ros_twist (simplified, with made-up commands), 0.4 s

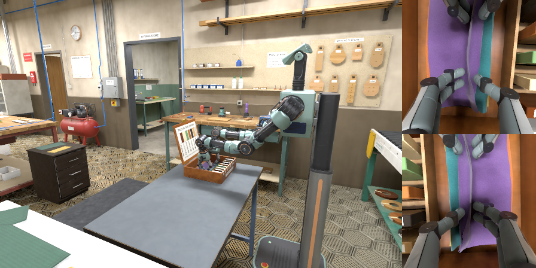R 599 -51 838, 2 30 -95, 100 -1 2, 15, tips 0 -16 145, 12 15 147, -12 15 147. L 602 67 837, 1 -27 -96, -100 0 -1, 15, tips 0 16 145, 12 -16 147, -12 -16 147. Base. Camera 14 1407 1458, 41 -88 -24, -91 -42 0

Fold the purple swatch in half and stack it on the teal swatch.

right_twist: {linear: {x: 0.000, y: 0.000, z: 0.000}, angular: {x: 0.00, y: 0.00, z: 0.00}}
right_gripper: {position: 0.005}
right_thumb: {thumb_x: 0.000, thumb_y: 0.013, thumb_z: -0.001}
right_index: {index_x: 0.000, index_y: -0.013, index_z: 0.000}
right_middle: {middle_x: 0.000, middle_y: -0.013, middle_z: 0.000}
left_twist: {linear: {x: 0.000, y: 0.000, z: 0.000}, angular: {x: 0.00, y: 0.00, z: 0.00}}
left_gripper: {position: 0.006}
left_thumb: {thumb_x: 0.000, thumb_y: -0.011, thumb_z: 0.000}
left_index: {index_x: 0.000, index_y: 0.012, index_z: 0.000}
left_middle: {middle_x: 0.000, middle_y: 0.012, middle_z: 0.000}
cmd_vel: {linear: {x: 0.000, y: 0.000}, angular: {z: 0.000}}
